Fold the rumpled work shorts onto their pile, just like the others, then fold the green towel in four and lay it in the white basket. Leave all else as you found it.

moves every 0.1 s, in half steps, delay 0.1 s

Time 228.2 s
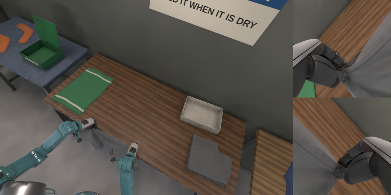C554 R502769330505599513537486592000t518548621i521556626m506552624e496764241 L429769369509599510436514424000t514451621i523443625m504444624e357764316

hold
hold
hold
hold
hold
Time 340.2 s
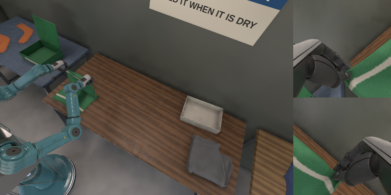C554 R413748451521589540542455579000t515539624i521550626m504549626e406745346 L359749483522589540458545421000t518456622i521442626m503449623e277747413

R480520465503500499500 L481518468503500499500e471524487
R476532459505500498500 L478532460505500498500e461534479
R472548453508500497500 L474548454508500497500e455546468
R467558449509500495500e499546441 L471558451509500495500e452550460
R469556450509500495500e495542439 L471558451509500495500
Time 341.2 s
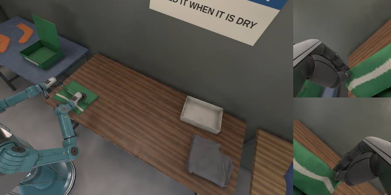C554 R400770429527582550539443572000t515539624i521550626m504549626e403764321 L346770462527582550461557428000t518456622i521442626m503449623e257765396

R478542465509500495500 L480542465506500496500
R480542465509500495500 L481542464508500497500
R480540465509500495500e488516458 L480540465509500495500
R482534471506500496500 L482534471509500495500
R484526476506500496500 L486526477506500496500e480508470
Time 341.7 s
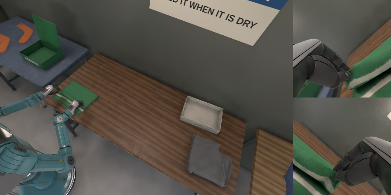C554 R395780420530577556536436568000t515539624i521550626m504549626e399770309 L341780453530577556463564432000t518456622i521442626m503449623e250771384

R485522478506500496500 L487522479505500498500e485506474
R487522479505500498500 L489522480505500498500e488506473
R493514486 L492516488e493506482
Le497502492
R500500500501500498500 L500500500
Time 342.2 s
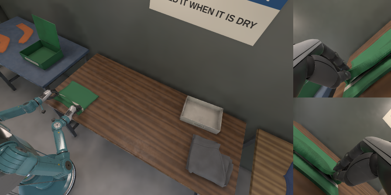C554 R391786415532574560535432565000t515539624i521550626m504549626e396772302 L338786447532574560465568435000t518456622i521441626m503449623e246773377

hold
hold
hold
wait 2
Rt504533484i497479489m501490494 Lt501474487i498525489m501507497
Rt502516494i499492496m500499497 Lt499490496i499513495m501500500
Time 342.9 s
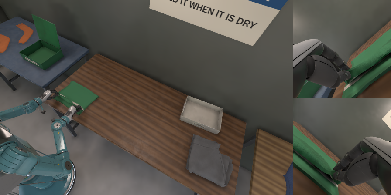C554 R391786415532573560534432565000t515539624i521551626m504549626e396772302 L338786447532574560465568435000t518456622i521441626m503449623e246773376

Rt500501499i499504499m500506499 Lt497505501i500503498m501495501
Rt499497500i499506500m499507500 Lt497508502i500501499m501494502
Rt500496500i499505499m499506500 Lt496509502i499502499m500494502
Rt500496500m499505500 Lt497507501i499502499m500496501
Rt500499500m500501500 Lt499503500i500501500m500499500
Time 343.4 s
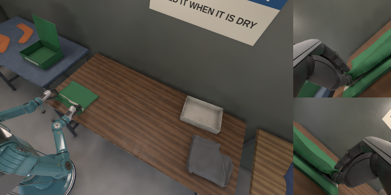C554 R391786415532573560534432564007t515536624i521558625m504558625e396772302 L338786447532574560465568435007t515465625i521443625m504442626e246773376

Rt500498500i500502500m500502500 Li500499500m500499500
Rt500498500i500502500 Lt500501500i500497501m500498500
Li500497500
R499500497t500496500i500503500m500503500 L498500499t500504500i500495500m500496500
R498500495t500498500i500502500m500502500 L496500494t500501500i500499500m500499500
R494502489t500496500i500503500m500504500 L492500488t501504500i500496500m500497500
R490502483t500498500m500502500 L492502483t501501500i500499500m500499500
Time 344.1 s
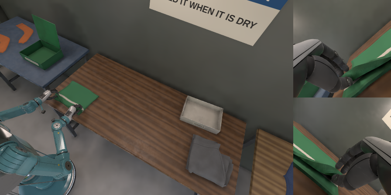C554 R391786414532573560534432564014t515532624i521562625m504562625e396772302 L338786447532574560465568435015t515468624i521438625m504438625e245773376

R488502477t500498500i500502500m500502500 L488502477t500503500i500497500m500497500
R485502474 L485502474
R484502471 L484502471e480500481
R483500469t500498500i500502500m500501500 L485502470t500501500i500499500m500499500e480500481
R483496469 L485498470t500501500i500499500m500499500e480498481
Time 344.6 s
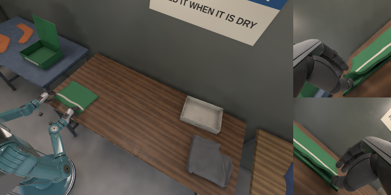C554 R387786408532573560534432564019t515530624i521564625m504564625e394773295 L334786440532574560465568435020t515471624i521436625m504435625e240773371

R485492470t500498500m500502500 L485492470e480498481
R487482475t500497500i500503500m500503500 L485482474t500503500i500497500m500497500e483498488
R491470481i500502500 L489470480t500501500i500499500m500499500e486498496
R495456491t501496500i500504500m500504500 L495454491t500505500i500495500m500495500e494496508
R500444500t501498500i500502500m500502500 L500444500t500501500i500499500m500499500e503496519
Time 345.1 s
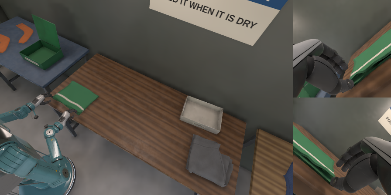C554 R384782401532573560534432565025t515527624i521567625m504567625e394773291 L331782434532574560465568435025t515473624i521433625m504433626e237773368

R510446513491494505500t500493500i500506500m500507500 L505448509494504504500t500506500i500494500m500494500e507492540
R521456522481488509500 L508458512483510510500t500506500i500494500m500494500e508486562
R526462526474482511500 L511466515477514514500m500495500e511480576
R525462528474480511500t500498500i500502500 L511468515476516516500
R525462528474480511500 L512466514475516518500
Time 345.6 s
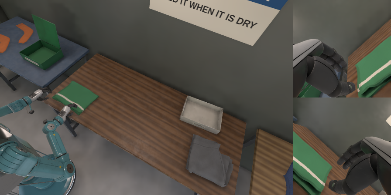C554 R388769405523582552531443576039t515519624i521574625m504574625e405767303 L332770436530582548456557431039t515480624i521426626m504426626e239769384

R525464528473482512500 L510466513476516516500
R516476518481486509500 L508476508485512511500
R506488507
hold
L498500499498500499500
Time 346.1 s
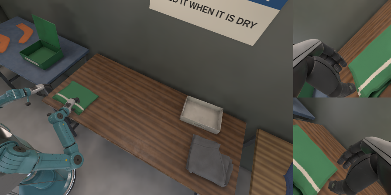C554 R391763409512591541525458587040t515519624i521574625m504575625e413761311 L334765437526590534444543429040t515481624i521425626m504426626e243764394

L499500502
hold
hold
B502498502
B507492512
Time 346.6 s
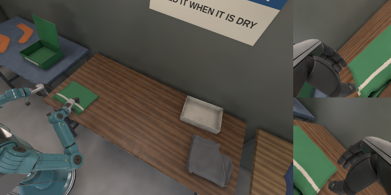C554 R391763409512591541525458587040t515519624i521574625m504575625e413761310 L334765437526591533444542429040t515481624i521425626m504426626e243764394

B516482528
B525472544
B533464556
B538460564
B541458568
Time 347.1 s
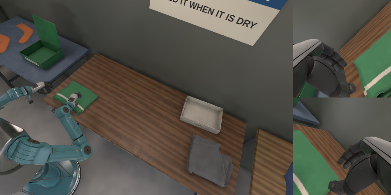C554 R393763423507591542514458589040t515519624i521574625m504575625e426761328 L333765444522591536453542422040t515481624i521425626m504426626e247764390

B540458567
B537460562
B531466554
B524474542
B515484527
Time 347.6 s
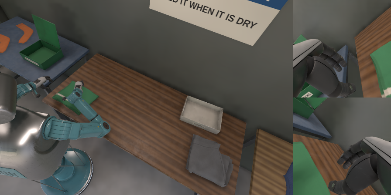C554 R393764451496591542492458590040t515519624i521574625m504575625e447761366 L329765457513591540473542413040t515481624i521425626m504426626e259764383

B506493511
hold
hold
hold
hold
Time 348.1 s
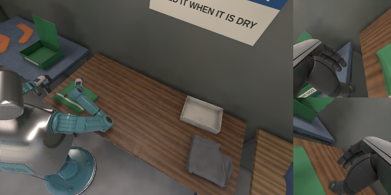C554 R391763456494591542488458590040t515519624i521574625m504575625e450761374 L327765459511591541477542412040t515481624i521425626m504426626e261764382

hold
hold
R509502499498494499500t500498500i500503500m500502500 L514500493497512503500t501503500i500498500m500497500
R518504499494488498500 L529500484496526505500
R525504498493484497500i500502500 L536500481495532507500
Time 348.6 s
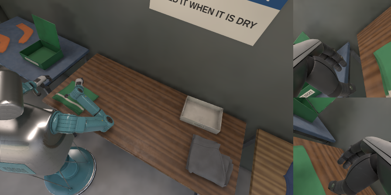C554 R393764456493591540484459590043t515518624i521576625m504576625e453760374 L330765457512592538469540414043t515482624i521424626m504424626e260763384

R525502498493484497500 L537502479493532506500t500501500
R524502499494484498500 L536502481493530506500
R522504499494484498500 L534500482494530504500
R522504499493484497500 L536500481494532504500
R523502497493484497500 L536500481493532506500
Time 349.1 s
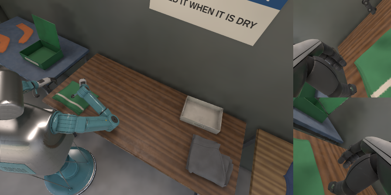C554 R398765455491593534471465589044t515517624i521577625m504577625e461754372 L339765452517594530447534423045t515483624i521423626m504423626e259760388

R523504497494484499500 L536500481493532506500
R522504499494486499500 L536500481493532506500
R522504499493486497500 L536502481494532504500
R522504499493484497500 L536502481494530504500
R523504497494484498500 L536500481493530506500
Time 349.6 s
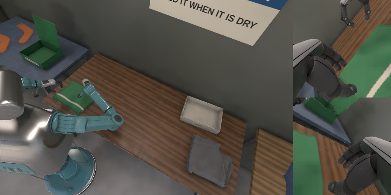C554 R404766455489596527458471586044t515517624i521577625m504577625e468747371 L348765447519596520425527440045t515483624i521423626m504423626e261756395

R525502498494484498500 L536500481493532506500
R522504499493484497500 L536500481493532506500
R522504499493486497500 L536502483493530506500
R522504499493486497500 L538502482493530506500
R523504497494484498500 L539502480496532505500
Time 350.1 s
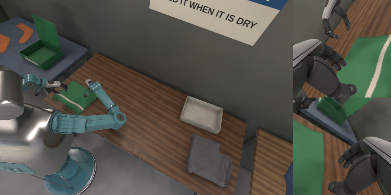C554 R410767454488597520446477581044t515517624i521577625m504577625e473740370 L358766441518598509410520461045t515483624i521423626m504423626e266753403

R517508496494484498500 L541506474498532506500
R510512496494486498500 L542512468499532508500
R507516494495486496500 L544516464501532509500
R507516494497484497500 L544518464501532507500
R508514492497484497500 L544518464501532507500
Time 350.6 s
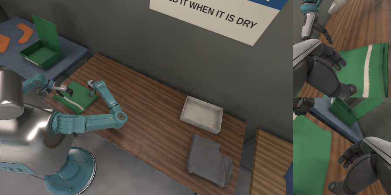C554 R413770452489598514435482574044t515517624i521577625m504577625e475737370 L369769434513599503401513489045t515483624i521423626m504423626e275750409

R507514494497486497500 L545516465501532509500
R507516494495486496500 L546516463501534509500
R507516494495486496500 L544518462501534507500
R508516492495484496500 L544518464501532507500
R506516492495484496500 L544516464501532509500
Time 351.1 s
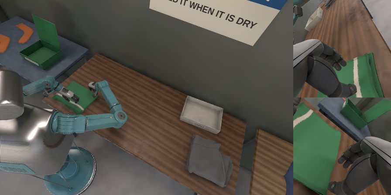C554 R415774451490599509425487564044t515517624i521577625m504577625e475737371 L380773424506600501402506519045t515483624i521423626m504423626e288749413

R507516494495484496500 L544516462501532509500
R507516494497486497500 L544518462501532507500
R507516494497486497500 L544518462501532507500
R507516494496486494500 L543516466501530507500e556478506
R503508497 L526510479500520504500e536480507
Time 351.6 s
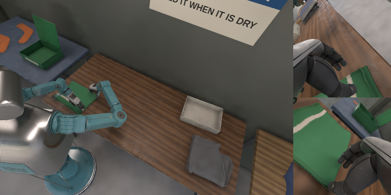C554 R417778449493600505416492554044t515517624i521577625m504577625e474737372 L392778414499600501412498547045t515483624i521423626m504423626e303746414

R501504498
hold
hold
L502500501
hold
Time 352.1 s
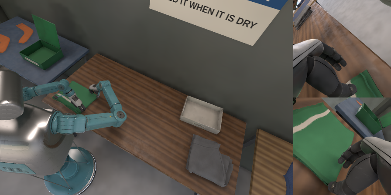C554 R418779448494600504415493552044t515517624i521577625m504577625e474737373 L394779413497600502415497552045t515483624i521423626m504423626e308744415

hold
R501500498
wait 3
R498526499 L496526505e491494507
R496550500 L492550509e485498504
R496550500 L492548508
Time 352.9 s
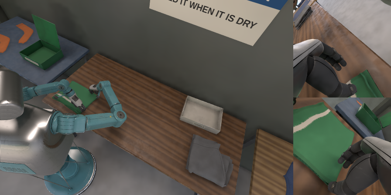C554 R418781448494600504415493552044t515517624i521577625m504577625e474738373 L394780413497600502415497552045t515483624i521423626m504423626e307743415

R497530501 L497532501
R501522498 L500522500
R500520500t501501500i500498500m500498500 L500520500t500499500i500501500m500501500
R497514501t501506500i500497500 L497514501t500494499i500504499m500503499
R497508501t500502500i500499500 Lt500497500i500503500m500503500
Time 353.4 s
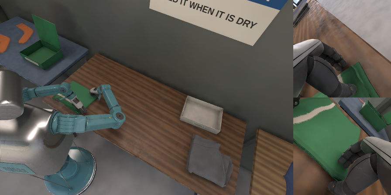C554 R417789448494600504415493552044t515517624i521577625m504576625e472741372 L393789414497600501415497552045t515483624i521424626m504423626e306745414

R497506501499500502500t500505500i500497500m500498500 L497504503t500493499i500504499m500502499
R497506503t501515497i500490499m500494499 L497504503t501483497i500510498m500505499
Rt500502500i500497500m500497500 L494504504499500502500t500496500i500502500m500504500
R497504501500500500500t500507499i500495500m500497500 Lt501492499i500504500m500503500
R497504501502500501500t501518495i499487497m500493499 L497504501502500501500t502481495i499512497m500508498
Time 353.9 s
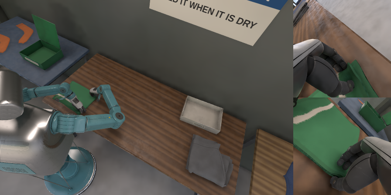C554 R416790449493600504415492552027t516528623i521570625m504571624e471742372 L392790415497600502415496552028t515473623i521432624m504429625e305745415

Rt503532487i499478493m501488497 L497504503t504467487i499523492m500513496
R497504501t504532486i499477492m501487496 L495504502t504468486i499522492m501513496
R497504501499500502500t503520490m500490497 L497502503499500502500t503477489i500516494m501510497
R497504503501500503500t502515493i500486495 L497500503t503480491
R497504503501500503500t502516493i500485495m500494499 L497500503t503479490i499517494m500508498
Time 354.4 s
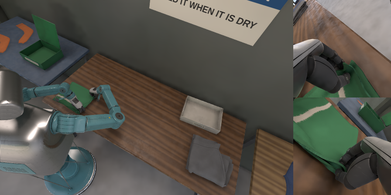C554 R415790449492600505415490552000t516545619i520560623m505561622e471742372 L391790415496600503415495552003t516459620i521441622m505439622e305745415

R497502503501500503500t502515494m500494499 L495502502t502479490m500508498
R497504503501500503500t502517493i499484494m500493498 L495502502501500503500t502478489i498519493m500509497
R497504503503500503500t501516493i499484494m500493498 L494502504t503478490m500509497
R497504503503500503500t502518491i499482493m501492497 L496502505501500503500t503476488i501520492m500509497
R497504503502500505500t502520490i499480492m501491497 L496502505503500503500t504473487i502521491m500510497
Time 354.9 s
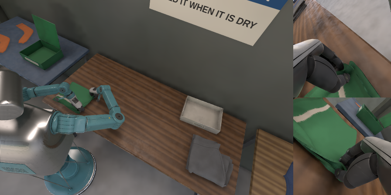C554 R414790450489599507415487551000t517545620i521559624m504559623e471743372 L390790415495600503415494552003t515459621i518442623m504441623e304745415

R497504503502500505500t503523488i499479491m501491496 Lt505473486i502522490
R497506501504500506500t503525487i499478490m500490496 L497502503503500503500t504472486m501511496
R497506501504500506500t503526486i499477489m500489495 L495504502t503471485i499523490
R497504501502500505500 L495504502501500503500m501511495
R497504501502500505500 L497504501501500503500t504470484i500524489m500512495
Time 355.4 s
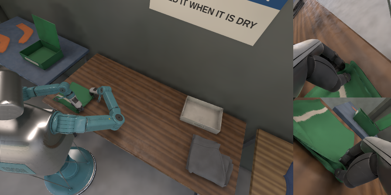C554 R413790450484598510416481551000t516545620i520559624m504558624e471744371 L389790416492600505415491552002t516459621i520442624m505442624e304744415

R499506502501500503500t504526486i500476489
Li501524489
Rm501489495 Lt504469484
Rt503526485m501488495
Ri498475488 Li500525488m501512494
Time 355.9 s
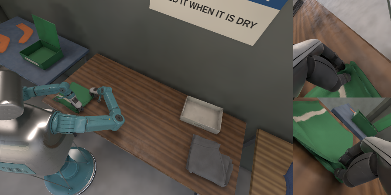C554 R413790451482598511416479551000t518546621i522559625m504557624e471744370 L389790416491599505415490552002t516460622i520443625m504443625e305744416

Rt502527485 Lt504468483
Lm501513494
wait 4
R494496504499500497500 L492494503497500497500
R489486506497500497500e502490516 L486486507496500494500
R485478509497500497500i500474488 L485478511495500491500
R487474510498500495500m500488494 L485476509493500491500
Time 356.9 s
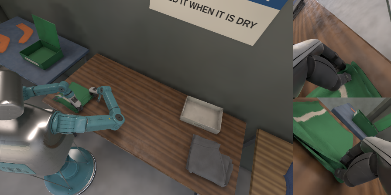C554 R412789451483598510416480551000t516546621i520559625m504557624e471744371 L388788417494600504415492552002t517460622i520443625m505443625e302744416

R488474508498500495500 L488476508493500491500
R486476507497500497500t504528484m501488494 L486478507493500491500
R485476509497500497500 L487476510495500491500
R488478508497500497500 L488478508495500491500
R494486504 L491486505i499526487
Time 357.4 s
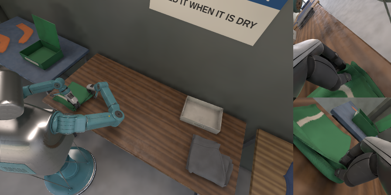C554 R408782453487599508415485551000t516546621i520559625m504555624e470742376 L384782419502600499414502552002t517460622i520443625m505443625e297744417

Ri500473487
hold
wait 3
L501500498
hold
hold
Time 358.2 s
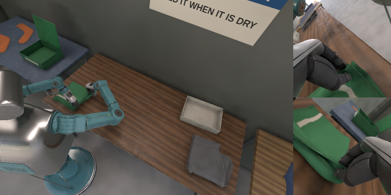C554 R408780454488599507415486551000t517546621i520559625m504555624e469741378 L383780420504600498415505552002t517460622i521443625m505443625e295744417

hold
R488486508499500497500 L491488505497500497500
R477474514496502494500 L480476511495500491500
R471468518497502492500 L473468517494500489500
R473468517497502492500 L474468515493500491500
R473466517496500494500 L477468514493500491500
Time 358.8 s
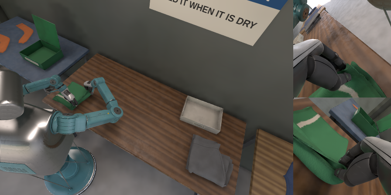C554 R404776456491599506415490552000t517546621i520559625m504555624e467740383 L380776421509599495415511551002t517459622i521443625m505443625e291744417

R473470517494502493500 L476470516493500491500
R468478519495502491500 L471480518493500491500
R465486522495502491500 L467488521492500488500
R465492522493502491500 L465492522491500485500m499514493
R462492523493504491500 L464494524491500485500
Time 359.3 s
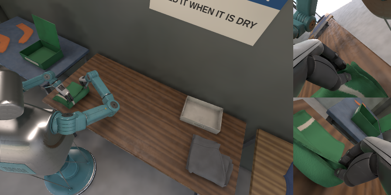C554 R397770461498600501416498554000t517546621i520559625m504555624e460737393 L374770425519598489416522550002t517459622i521442625m505443625e284744416

R462492523495504491500 L464494524492500488500t504468483
R464494524495504491500 L465496522492500488500
R464504524494504489500 L465506522491500485500i499527487
R462514523492504488500 L462516523489500485500
R460520522492504488500 L462522523489500485500
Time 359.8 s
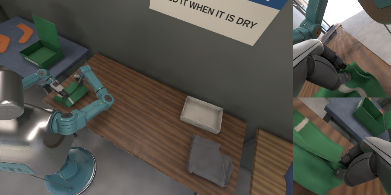C554 R387769466507600495418508557000t517545621i520558625m504555624e449735403 L365769431531593482420536548001t516459622i520442626m503443625e277746413

R465518522494504489500 L465520522491500485500t504468482i499528486
R477512514 L477514514495500491500m502514493e490502493
R491504505499502497500 L491504505497500497500e494496499
R500500500
L502500501500500500500
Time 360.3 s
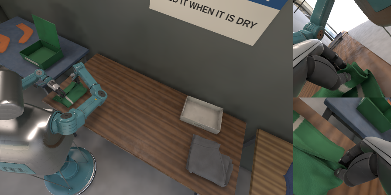C554 R380772470514598490421518558000t517545621i520558625m504555624e439733409 L358772435540588476424547546001t516458622i520442626m502443625e274748410

hold
L500500500
hold
R497504503 L495504502499500497500
R485512509497500497500 L483512508496500494500
R475520513494502493500 L474520515495500491500
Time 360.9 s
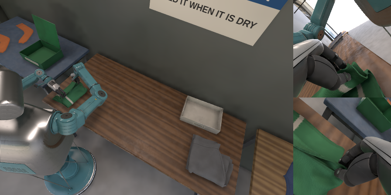C554 R380772470514598490421517558000t517545621i520558625m504555624e438733409 L358772435541588475425548546001t516458622i520442626m502443625e274748410

R467522516494502493500 L471524518494500489500
R469522517495502491500 L471522516494500489500
R470520515495502491500 L471522516493500491500
R472520514494502493500 L471522516493500491500
R474518515496500494500 L477520514493500491500
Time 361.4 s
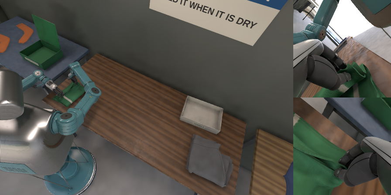C554 R373778474521597484423526558000t517545621i520558625m504555624e426731413 L351778439548582471429557543001t516458622i520442626m502443625e274750408

R477518512498500495500 L479518513495500491500
R478516510498502495500 L479516513497500492500
R478516510496502494500 L479516513496500494500
R477516512 L479518513494500493500
R481514509497502497500e463480506 L483514510496500494500
